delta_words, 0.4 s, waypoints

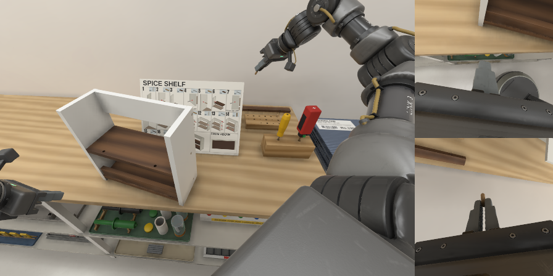R 215 266 731, -40 76 51, -85 -10 -52, 6. L -408 430 244, 17 85 50, 95 0 -32, 0. Base. Head -38 42. Camera 559, 0 67 74, 100 0 0

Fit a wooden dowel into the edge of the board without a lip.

R left 110 up 95 near 49 tipaway 9 ccw 10 tipleft 3 close 6 L right 0 open 1 B500500500 E500500
